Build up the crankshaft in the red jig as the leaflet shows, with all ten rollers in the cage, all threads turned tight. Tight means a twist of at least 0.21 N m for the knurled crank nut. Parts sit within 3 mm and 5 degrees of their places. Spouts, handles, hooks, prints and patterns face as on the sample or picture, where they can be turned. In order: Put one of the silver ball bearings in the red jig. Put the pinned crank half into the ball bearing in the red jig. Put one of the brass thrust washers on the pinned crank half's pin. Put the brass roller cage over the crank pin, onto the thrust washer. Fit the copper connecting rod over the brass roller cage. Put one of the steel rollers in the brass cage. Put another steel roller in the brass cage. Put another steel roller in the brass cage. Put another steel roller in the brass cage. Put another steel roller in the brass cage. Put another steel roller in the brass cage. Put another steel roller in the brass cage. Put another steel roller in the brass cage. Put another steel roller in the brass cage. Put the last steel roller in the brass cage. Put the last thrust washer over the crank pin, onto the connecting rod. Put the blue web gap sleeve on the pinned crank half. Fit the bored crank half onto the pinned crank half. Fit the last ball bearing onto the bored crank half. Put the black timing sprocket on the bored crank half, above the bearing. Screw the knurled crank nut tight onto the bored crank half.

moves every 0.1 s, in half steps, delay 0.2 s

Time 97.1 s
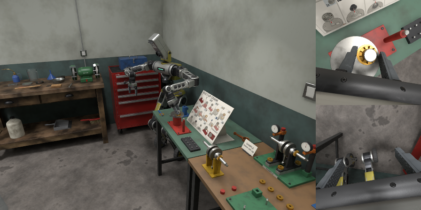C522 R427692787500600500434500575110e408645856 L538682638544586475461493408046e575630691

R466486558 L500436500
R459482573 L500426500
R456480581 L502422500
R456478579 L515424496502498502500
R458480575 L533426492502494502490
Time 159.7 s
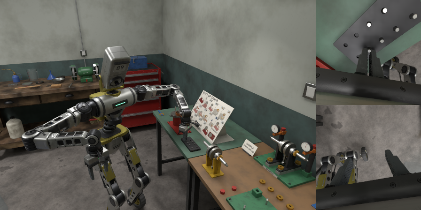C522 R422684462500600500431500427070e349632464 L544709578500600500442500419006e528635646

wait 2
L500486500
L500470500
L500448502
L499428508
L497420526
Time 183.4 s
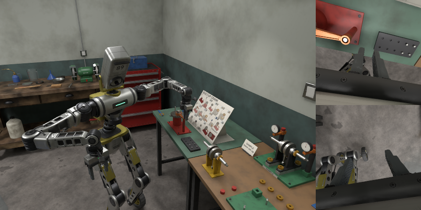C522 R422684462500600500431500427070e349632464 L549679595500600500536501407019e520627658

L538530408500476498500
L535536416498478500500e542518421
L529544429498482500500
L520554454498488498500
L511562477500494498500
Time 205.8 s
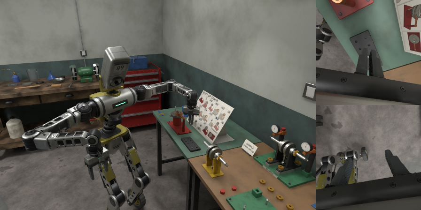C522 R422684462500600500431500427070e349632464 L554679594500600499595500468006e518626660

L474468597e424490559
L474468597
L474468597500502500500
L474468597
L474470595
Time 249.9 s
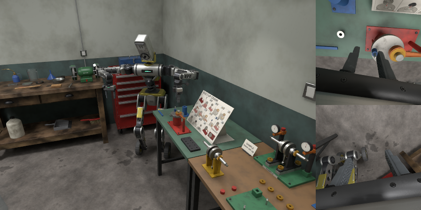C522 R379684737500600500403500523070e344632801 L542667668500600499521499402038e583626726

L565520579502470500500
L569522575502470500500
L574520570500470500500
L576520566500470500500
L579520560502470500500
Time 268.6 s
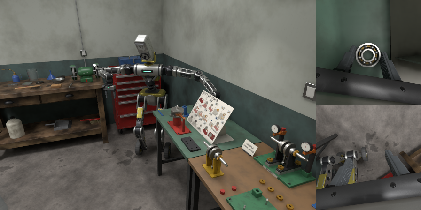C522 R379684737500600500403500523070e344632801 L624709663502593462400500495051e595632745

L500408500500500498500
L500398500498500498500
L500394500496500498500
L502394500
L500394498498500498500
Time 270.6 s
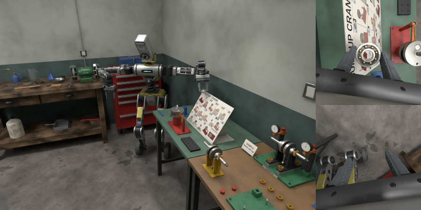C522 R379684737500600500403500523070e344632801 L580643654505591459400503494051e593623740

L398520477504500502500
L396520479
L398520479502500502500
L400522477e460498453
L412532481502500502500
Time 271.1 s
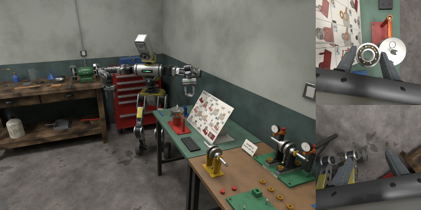C522 R379684737500600500403500523070e344632801 L555649648504592461400502495051e584625727

L427542485
L457548491
L480544496500502502500
L494530499
L500516500
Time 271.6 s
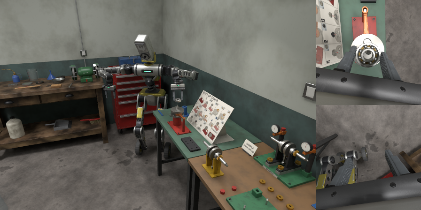C522 R379684737500600500403500523070e344632801 L536659644502593462400501495051e578627720

hold
hold
hold
L500504500500498500500
L500510500
L500518500
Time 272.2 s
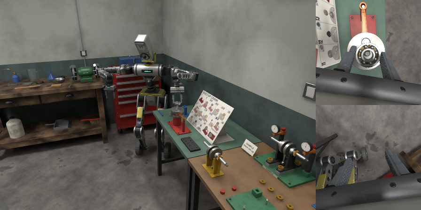C522 R379684737500600500403500523070e344632801 L535663644502593462400500495051e578628720

L500522500
L500520500
L500514500
hold
hold
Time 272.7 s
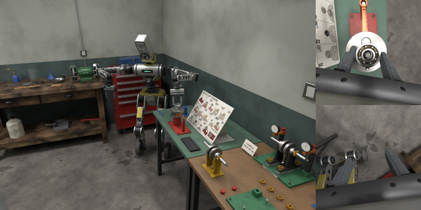C522 R379684737500600500403500523070e344632801 L535668644502593462400500494051e578630721

hold
L500502502
L500506500
L502508500
L500506500
L500504500
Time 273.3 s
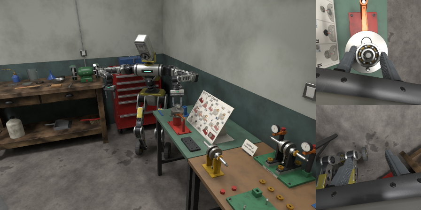C522 R379684737500600500403500523070e344632801 L535669644502593462400500494051e578630721

hold
hold
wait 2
L500500500500500498511
hold
hold
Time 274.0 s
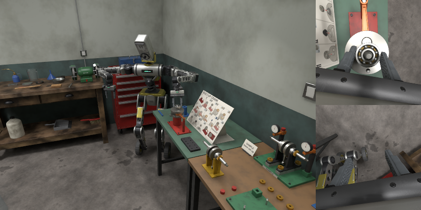C522 R379684737500600500403500523070e344632801 L536670644502593462400500494051e578630721

hold
L500498502
L500490502
L500480500502500502500
L500472500506500501500
L500472500510500499500
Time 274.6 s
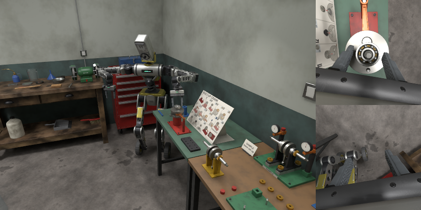C522 R379684737500600500403500523070e344632801 L536668644502593463400500494062e578630721

L500488502520500501500
L500504502530500502500
L500512502534500502500
L498512504532500502500
L500510504528500502500
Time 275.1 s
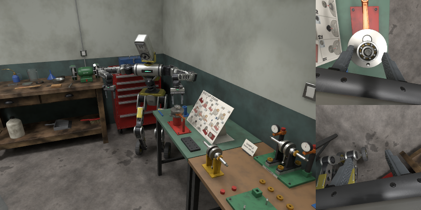C522 R379684737500600500403500523070e344632801 L536665644501598480400500495062e571627714

L500506504522500501500
L500504502512500501500
L500502500504500500500
L500500500
L500500500500500500462
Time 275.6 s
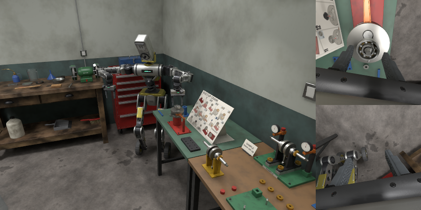C522 R379684737500600500403500523070e344632801 L535667645500600500400500495062e564627710

hold
hold
hold
hold
L500504500
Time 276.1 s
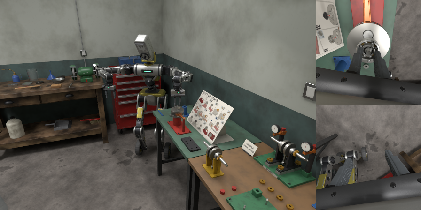C522 R379684737500600500403500523070e344632801 L535667645500600500400500495024e564627710

L500510500
L500514500
L500518500
L502524500
L502530500
L502536498502500498500
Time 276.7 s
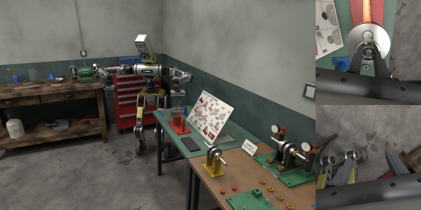C522 R379684737500600500403500523070e344632801 L535669645500600500400500495024e564628710

L502540498
L502544500
L502548500
L502546500
L502550498
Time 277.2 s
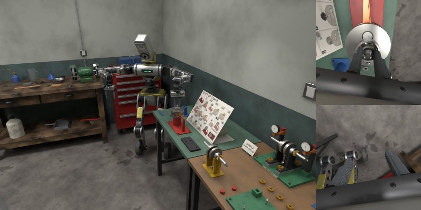C522 R379684738500600499403500523070e344632801 L535670645500600499400500495024e565628710

L502550498
L502550498
L502550500
L502550500
hold
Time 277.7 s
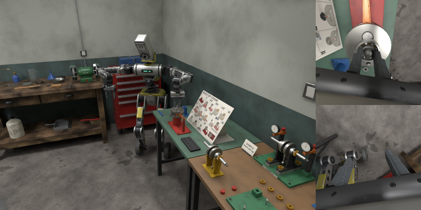C522 R379684738500600499403500523070e344632801 L535672645500600499400500495024e565629710

hold
L502534498
L502518498
L502488500
L504454502
L510432519500498500500
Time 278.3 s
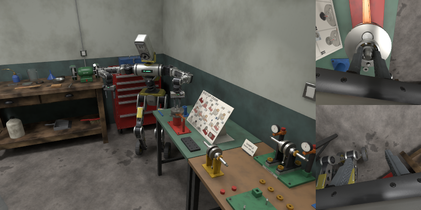C522 R379684737500600500403500523070e344632801 L535672645500600500400500495024e564628710

L519442539500496500520
L533488559500494500500
L541532576500494500500
L546552582500494500500
L544554582500492502500
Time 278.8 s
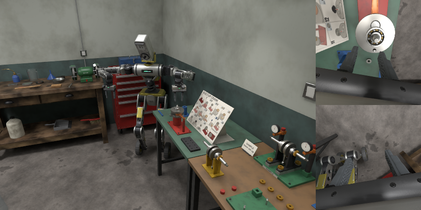C522 R379684737500600500403500523070e344632801 L542664658501600500400501491044e576627719

L544554582502492500500
L544552584502494500500
L544550584500494500500
L544546584500492500500
L546542586502492500500
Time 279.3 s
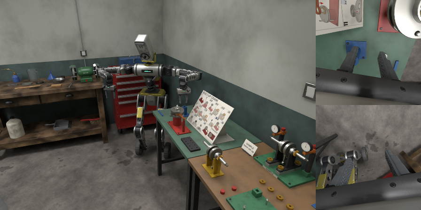C522 R379684737500600500403500523070e344632801 L553677678500600500401500485044e593629741

L548538587502492500500
L547534589502492500500e524474596
L547530591500492500500e514474598
L549524591500492500500e507468606
L551520591500492500500e497466604
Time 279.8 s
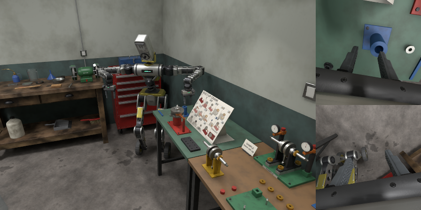C522 R379684737500600500403500523070e344632801 L566687702501600500403501477044e601622768

L549516593502492500500e489468603
L549514593502492500500e481468604
L549514593500492500500e471470601
L549516591500492500500e464472590
L543528578500492500500e469482571
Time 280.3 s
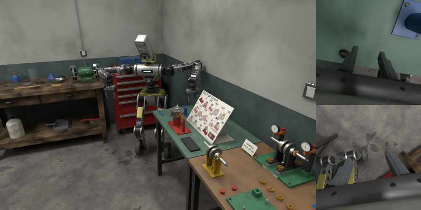C522 R379684737500600500403500523070e344632801 L580692728500600500405500470044e597613796

L534544563502494500500
L521548539
L510544517
L503530504
L502516500
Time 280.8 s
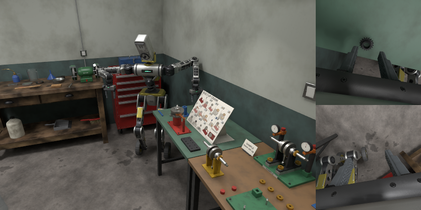C522 R379684737500600500403500523070e344632801 L589703745500600500406500465044e593611806

L500506498
hold
L500500500
hold
L500502500
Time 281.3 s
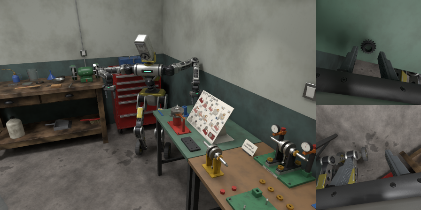C522 R379684737500600500403500523070e344632801 L589706745500600501406500465044e593611805

L500514500498498500500
L500526502
L500530502
L500528500e507514489
L500516498
L500506500
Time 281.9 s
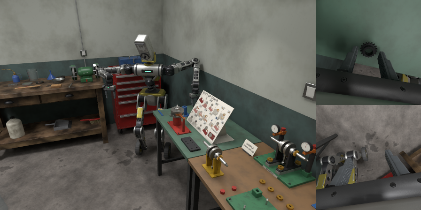C522 R379684737500600500403500523070e344632801 L589712745500600500407500464044e595614802

hold
L500500500500500500475
hold
hold
hold
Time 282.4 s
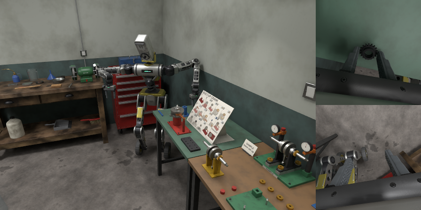C522 R379684737500600500403500523070e344632801 L589712745500600500407500464025e595614802

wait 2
L500486500500500500490
L498470498
L493448491500498500500
L487432478500494500500e492490515
L476432453500488500500e506502487
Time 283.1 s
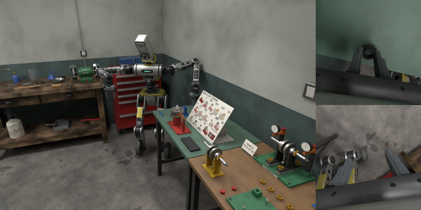C522 R379684737500600500403500523070e344632801 L588704743500600500407500463025e594612804

L463444429500484500500e522512454
L454454416502482500500e531520429
L453458411500480500500e529522415
L455458412500480502500e523524410
L455458412500480502500e518532406
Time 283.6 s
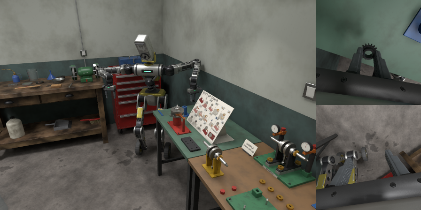C522 R379684737500600500403500523070e344632801 L579690725501600500413501450025e599615791

L453458411500480500500
L453460411498480500500
L453460411498478500500
L453458411500478500500
L453460411500480500500
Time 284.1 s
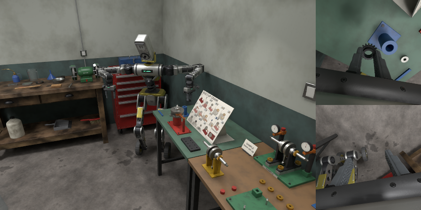C522 R379684737500600500403500523070e344632801 L566679701500600500425500434025e601623764

L455460412500480500500
L455458412498480500500
L453458411498480500500
L452458413500480500500
L453458411500480500500
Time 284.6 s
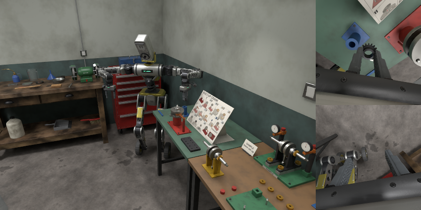C522 R379684737500600500403500523070e344632801 L552667676500600500439500421025e590628736

L453460411498480500500e432486419
L455462412498480500500e425478424
L456472416498480498500e420478433
L459490422498482498500
L473516446498488500500
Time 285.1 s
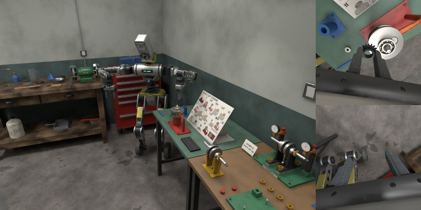C522 R379684737500600500403500523070e344631801 L539657653500600501456501410025e570625714

L489536474
L501534492
L500518498
L500506500
hold
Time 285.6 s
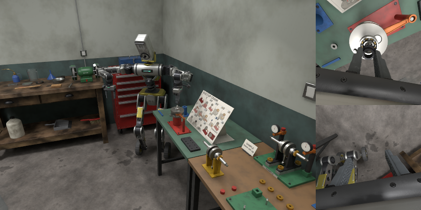C522 R379684737500600500403500523070e344631801 L535663645500600500461500408025e563626709

hold
hold
L498502500500498500500
L498504500
L498510500
L498514500
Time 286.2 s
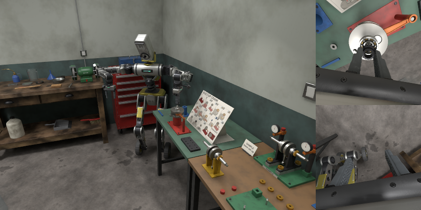C522 R379684737500600500403500523070e344631801 L535663645500600500461500408025e563626709

L500514500
L500510502
hold
L500500500
hold
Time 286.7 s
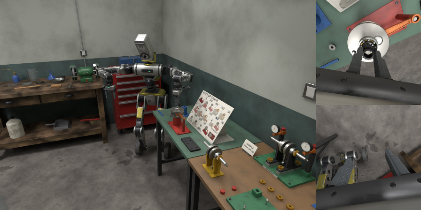C522 R379684737500600500403500523070e344631801 L535666645500600500461500408025e564628710

hold
L500502500
L500506500
L500510500
L500512500
L500512500
L502512500
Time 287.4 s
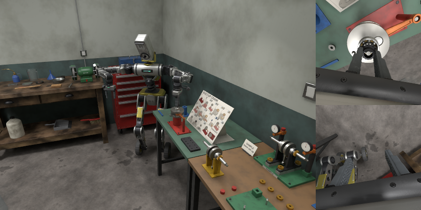C522 R379684737500600500403500523070e344631801 L535668645500600500462500408025e564628710

L502520500502500500500
L500528500
L500532500
L500530500
L502528500
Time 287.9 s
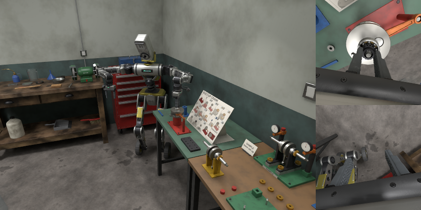C522 R379684737500600500403500523070e344631801 L535670645500600500462500408025e564629710

L502534500
L502536500
L502538500
L502542500
L502544500
hold
L502546500
hold
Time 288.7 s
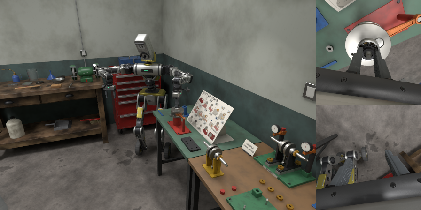C522 R379684738500600499403500523070e344631801 L535671645500600499462499408025e564630710

hold
L502540500
L502534500
L502524500
L502514500
L502506500
L500502500502502500512
L500500500
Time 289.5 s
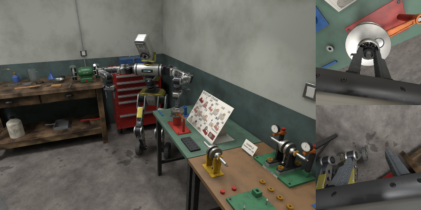C522 R379684737500600500403500523070e344631801 L535671645500600499462499408025e564630710

L500500500
hold
hold
L500486500
L500470502
L496452514500498500500
